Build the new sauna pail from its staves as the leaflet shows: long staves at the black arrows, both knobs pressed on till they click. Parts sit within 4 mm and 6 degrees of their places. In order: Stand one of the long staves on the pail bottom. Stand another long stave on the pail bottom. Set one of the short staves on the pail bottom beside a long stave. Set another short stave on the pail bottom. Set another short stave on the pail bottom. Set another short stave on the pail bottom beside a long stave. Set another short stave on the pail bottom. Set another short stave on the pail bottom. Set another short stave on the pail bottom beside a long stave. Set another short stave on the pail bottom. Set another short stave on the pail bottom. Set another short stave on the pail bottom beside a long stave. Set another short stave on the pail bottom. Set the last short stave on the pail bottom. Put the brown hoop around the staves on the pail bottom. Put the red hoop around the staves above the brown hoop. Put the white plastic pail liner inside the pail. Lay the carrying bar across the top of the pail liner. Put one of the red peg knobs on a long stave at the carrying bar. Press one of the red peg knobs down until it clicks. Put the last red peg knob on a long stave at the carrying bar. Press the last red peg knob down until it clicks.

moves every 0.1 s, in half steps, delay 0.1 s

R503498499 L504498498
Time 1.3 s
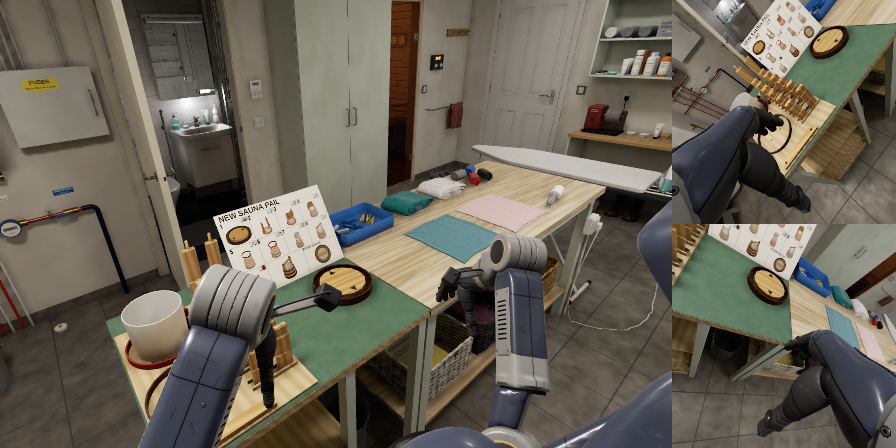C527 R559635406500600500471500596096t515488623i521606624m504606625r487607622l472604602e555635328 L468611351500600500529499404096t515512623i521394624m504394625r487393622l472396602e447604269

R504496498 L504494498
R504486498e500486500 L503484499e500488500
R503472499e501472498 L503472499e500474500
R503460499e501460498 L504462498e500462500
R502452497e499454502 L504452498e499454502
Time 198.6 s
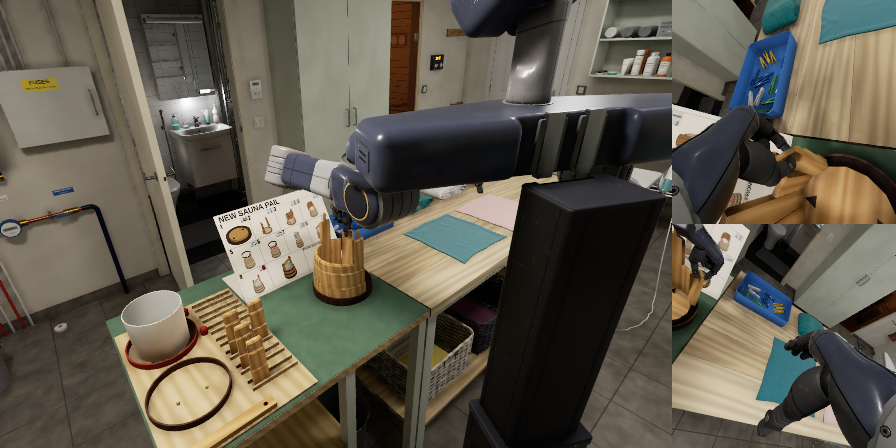C527 R595605518500600500451500587096t515488623i521606624m504606625r487607622l472604602e669592463 L504653536498599485480485403001t515465624i516443626m507455563r490457556l478458551e470566453

L500504500
L501502503
L501500506
L501500506t502492498
L501502506
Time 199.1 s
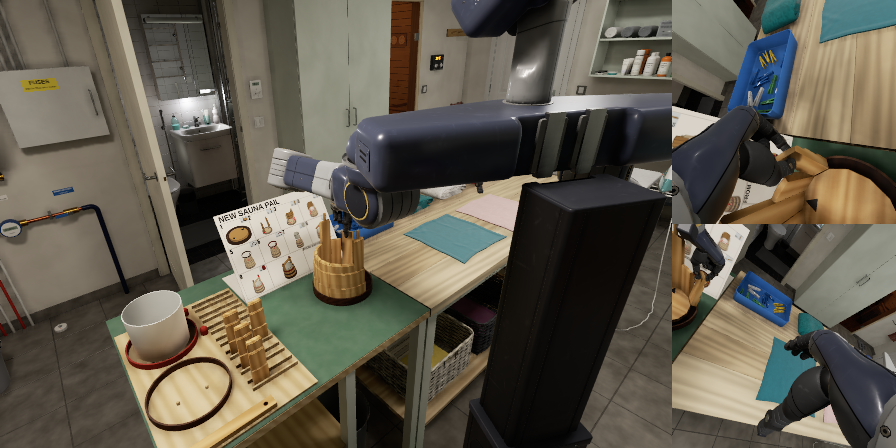C527 R595605518500600500451500587096t515488623i521606624m504606625r487607622l472604602e669592463 L504654538498599485480485403001t515465624i516443626m507455563r490457556l478458551e471568454

L501502498504500500500
L498502489508500498500e488494490
L494502480514500497500
L494502472519500496500
L494502468521500497500
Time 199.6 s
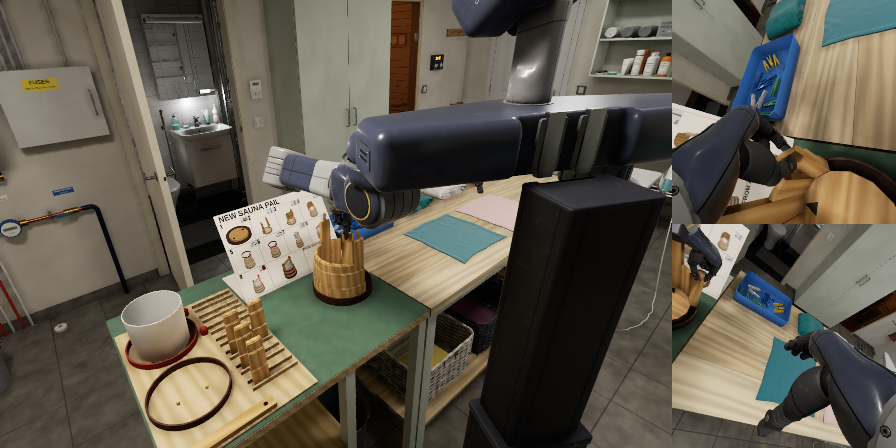C527 R595605519500600500451500587096t515488623i521606624m504606625r487607622l472604602e669592463 L504655537499600490480490403001t515465625i516443626m507455563r490457556l478458551e469567452

L496504469519500496500
L498504480t501491497
L501502491
hold
hold
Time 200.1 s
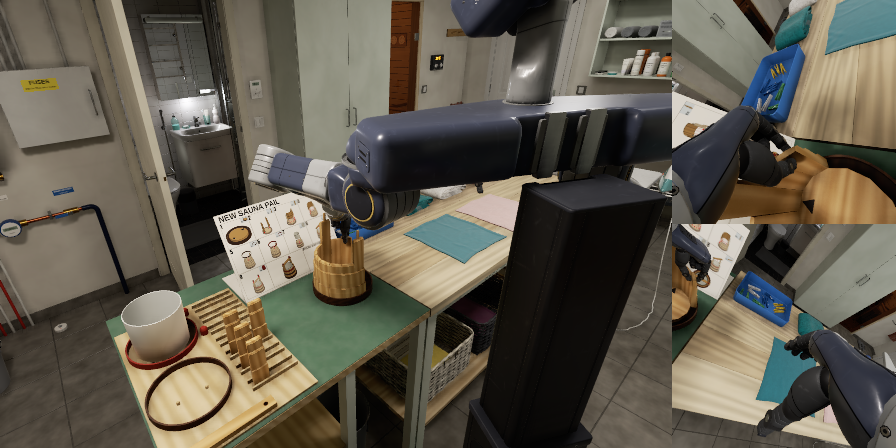C527 R595605518500600500451500587096t515488623i521606624m504606625r487607622l472604602e668592463 L502656532502600503479503402001t515465624i516443626m507455563r490457556l478458551e463564447

L500502496501500498500
L500506496
L500508496
L500508496502500501500t500493498i501508497
Lt500498499i500503499
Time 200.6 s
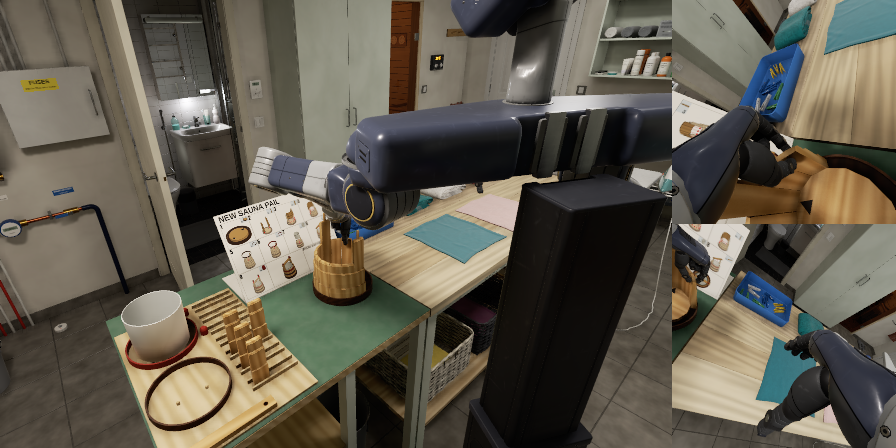C527 R595605518500600500451500587096t515488623i521606624m504606625r487607622l472604602e669592463 L503658532503600503479504402001t515465624i516443626m507455563r490457556l478458551e463566446

Lt500501500i500499500
Lt500502500i499498500
Lt500503500i499496500
Lt500504500i499495500
Lt500508500i499491500m500500502r500502504l501502503
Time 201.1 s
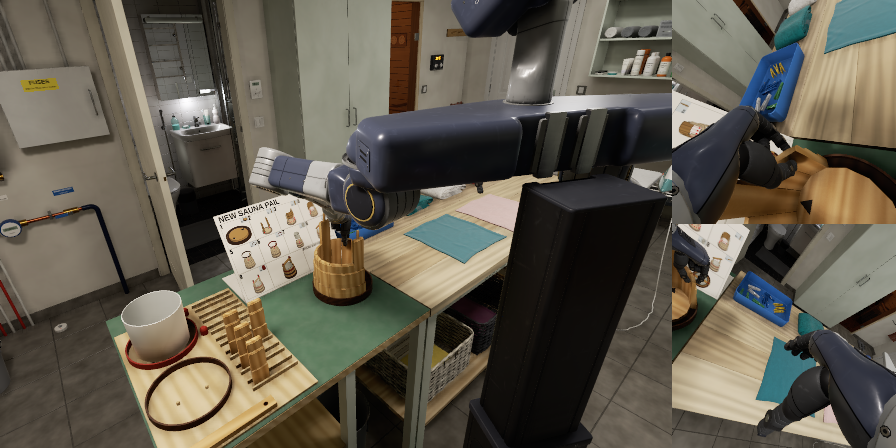C527 R595605518500600500451500587096t515488623i521606624m504606625r487607622l472604602e668592463 L502658532502600504479504402006t515468624i516440626m507455563r490457556l478458551e463566446

Lt500505500m500501507r500501503l500501503
Lm500501505r500502507l501502506
Lr500501504l500500504
Lm500501504
Lr500500502l500500502
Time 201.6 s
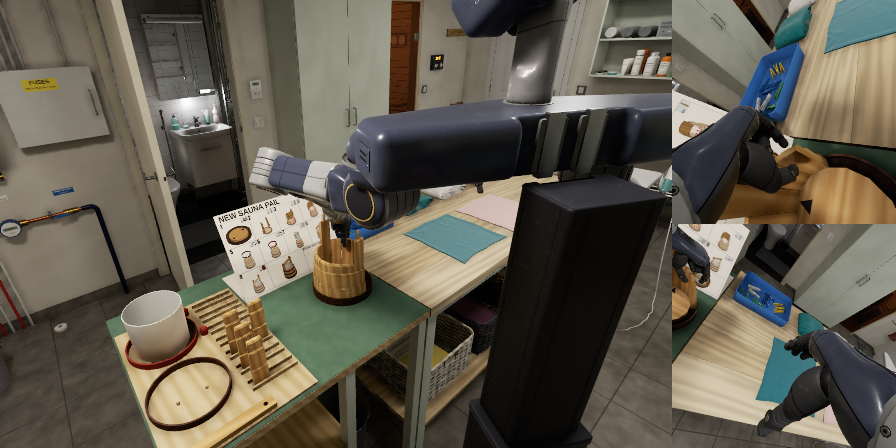C527 R595605518500600500451500587096t515488623i521606624m504606625r487607622l472604602e669592463 L502658532502600504479504402015t515474624i515432626m507456568r490459562l478460556e463566446

L499496497r500500502
L500482496i500501499m500500502r500500502e501484503
L500460496r500500502l501500501e497468498
L502436497m500499502e490462494
L500418496e488452485
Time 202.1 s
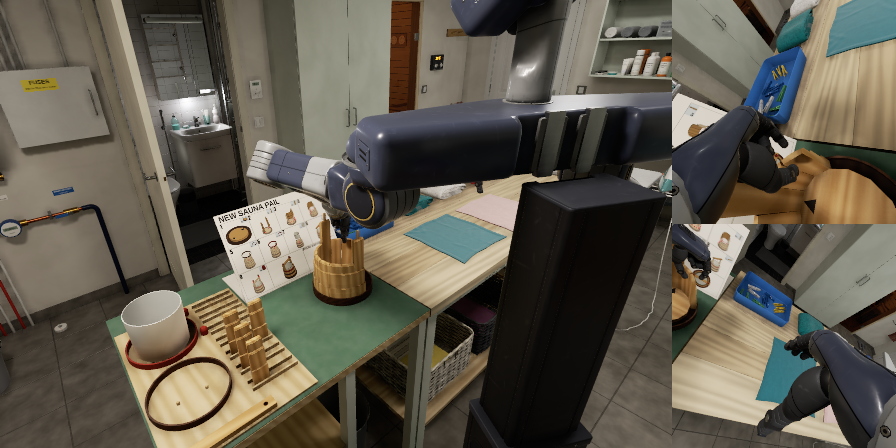C527 R595605519500600500451500587096t515488623i521606624m504606625r487607622l472604602e668592463 L502652532502600504480504402014t515474624i515433625m507458573r490459565l478460559e462562446

L497406486500504500500r500501501l500501501e483448478
L492402479500510500500e478450467
L482426460498520499500e464482449
L474456441498530499500e453512432
L468484430500536500500
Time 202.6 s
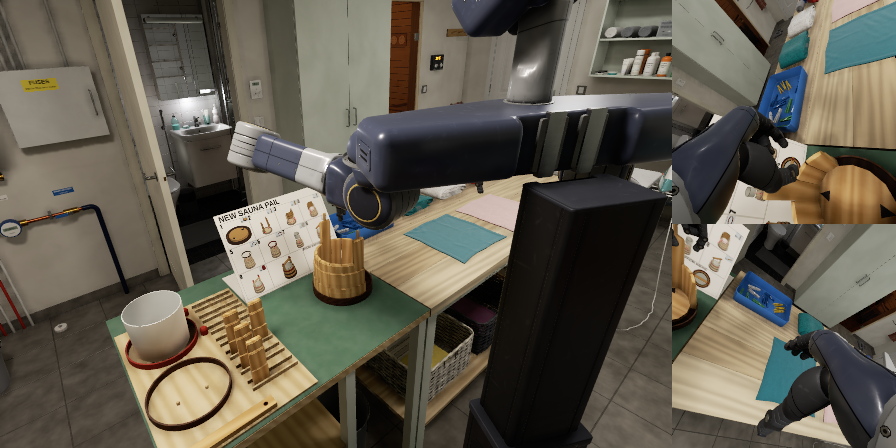C527 R595605518500600500451500587096t515488623i521606624m504606625r487607622l472604602e669592463 L499630525502600503469504405015t515474624i515433625m507457574r490460566l478461560e456550437

L467504429499538502500
L466512431497538501500
L468512430498538499500
L470512431500538500500
L470512431500538500500e488534448
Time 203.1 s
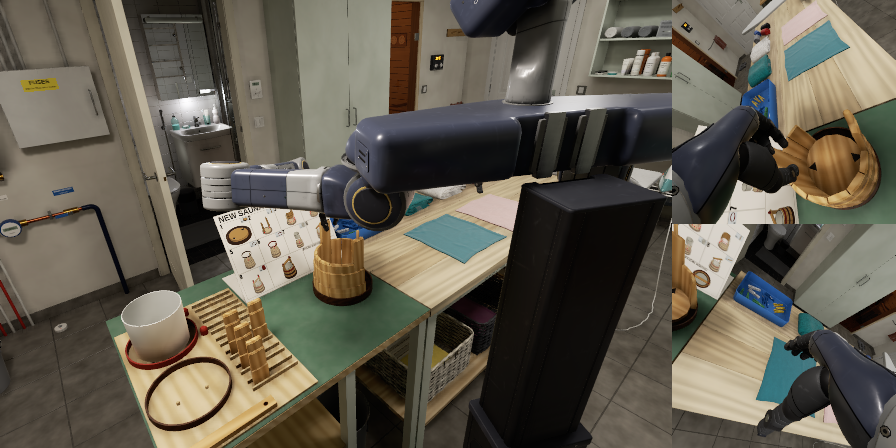C527 R595605518500600500451500587096t515488623i521606624m504606625r487607622l472604602e668592463 L490631506503600502437504422015t515474624i515433625m507457574r490460566l478461560e445562417

L468512430498538499500
L468512430499538502500
L468512430499536502500
L468512430499536502500
L467512432499538502500e499508471
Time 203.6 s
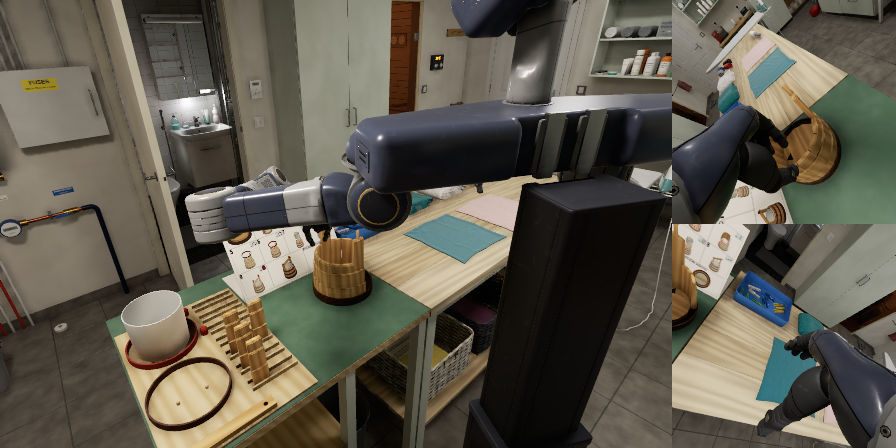C527 R595605518500600500451500587096t515488623i521606624m504606625r487607622l472604602e668592464 L481634488503600502414503449015t515474624i515433625m507457574r490460566l478461560e443571403

L467512432497538501500e499502478
L470512431497538501500e499502478
L470512431499538502500e499500478
L468510430499536502500
L468510430499536502500
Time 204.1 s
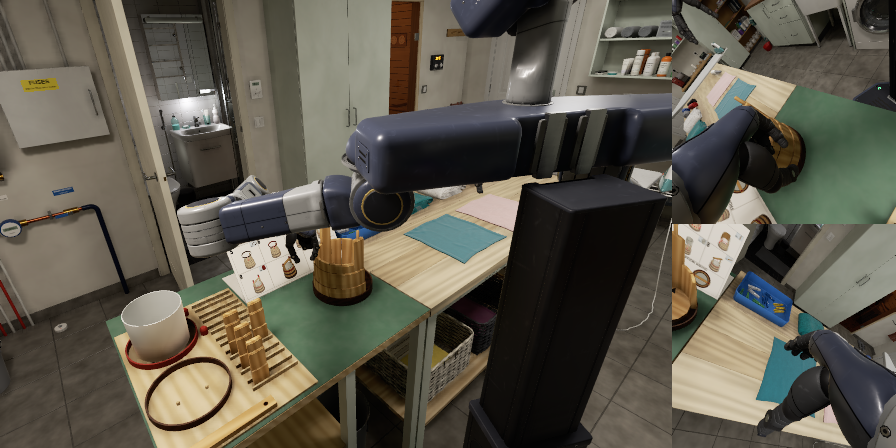C527 R595605518500600500451500587096t515488623i521606624m504606625r487607622l472604602e668592464 L472637469503600500401503483015t515474624i515433625m507457574r490460566l478461560e442573394

L468512430499538502500
L468512430499538502500e500492486
L470510431499536502500e500488481
L470510431499536502500e501492479
L470510431499538502500e501490484
